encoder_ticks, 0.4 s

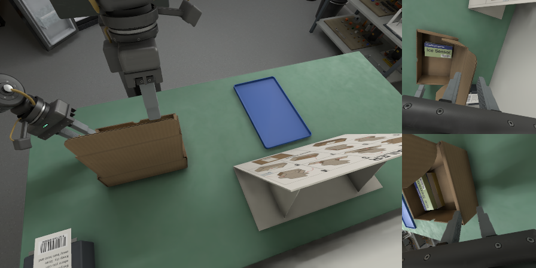R joints 98 40 -114 113 -39 1 -18, 512 -142 85, 13 50 -85, 1 -86 -51, 30. L joints 127 0 -119 72 -70 29 72, 632 64 325, 27 1 -96, 96 1 27, 32. Torso joints 744. Base. Camera 872 77 629, -47 16 -87, 25 97 4
3159,2504,756,3332,1600,2055,1847,30,3498,2053,700,2863,1251,2379,2862,32,744,0,0,2048

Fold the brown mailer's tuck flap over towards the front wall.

3133,2498,753,3311,1614,2053,1825,30,3495,2050,696,2855,1253,2382,2858,32,743,0,0,2048
